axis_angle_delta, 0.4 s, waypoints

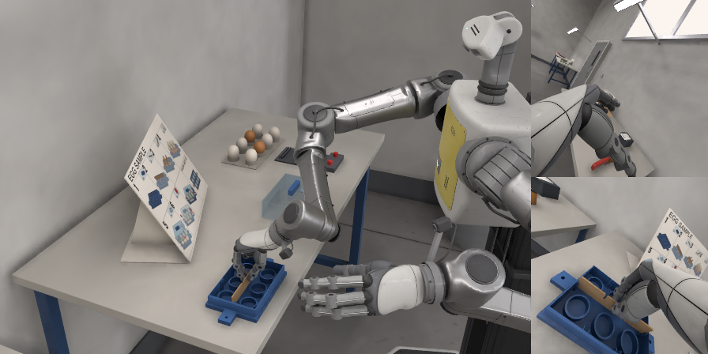R 604 191 51, 10 -4 -99, 96 -25 11, 0, tips 17 44 134, 26 58 135, 6 57 135, -11 46 60. L 430 579 373, 89 -37 -26, -44 -86 -27, 104, tips 9 10 133, 25 -112 135, 7 -113 135, -11 -113 131. Base. Camera 460 1280 936, 8 -87 -48, -100 -10 1

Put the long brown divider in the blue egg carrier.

right position: 0.0 -0.1 -1.5; rotation: 0.66 -0.75 0.06 0.2; thumb: -0.1 1.8 -0.8; index: -0.2 -0.9 -0.3; middle: -0.1 -0.8 -0.4; ring: 0.0 -0.1 0.1
left position: 0.0 0.0 0.0; middle: 0.0 0.0 0.0
base: 0.0 0.0 0.0
